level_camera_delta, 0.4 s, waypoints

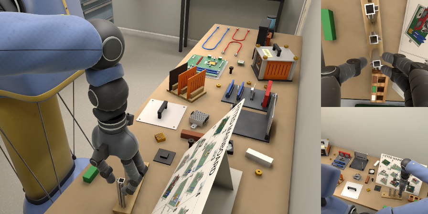R -99 550 464, 0 100 1, 91 0 -41, 28, tips 0 -26 176, 15 24 178, -15 25 178. Base. Camera 662, 0 57 82, 100 -1 0

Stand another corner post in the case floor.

R500504500500500500495t500504500i500496500m500497500
